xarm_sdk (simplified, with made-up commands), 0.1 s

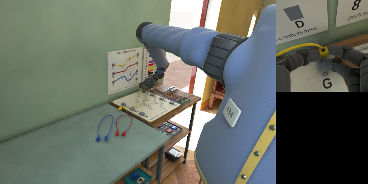R 191 -1270 58, 39 -63 -67, -91 -39 -15, 3, tips 0 -13 159, 15 20 159, -15 5 159. Base. Camera 399 287 684, -10 -91 -40, -100 9 5
arm.set_servo_cartesian([191.1, -1270.1, 58.2, -167.2, -46.7, -76.0])
arm.set_gripper_position(18)
arm.move_thumb(0.0, -13.2, 159.2)
arm.move_index(15.2, 20.1, 159.5)
arm.move_middle(-15.2, 5.2, 159.3)
base.move(0.0, 0.0, 0.0)

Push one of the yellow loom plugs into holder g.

arm.set_servo_cartesian([192.2, -1262.6, 56.4, -170.3, -39.4, -73.4])
arm.set_gripper_position(0)
arm.move_thumb(0.0, -6.9, 155.3)
arm.move_index(15.2, 14.3, 157.7)
arm.move_middle(-15.2, 2.9, 157.5)
base.move(0.0, 0.1, 0.0)
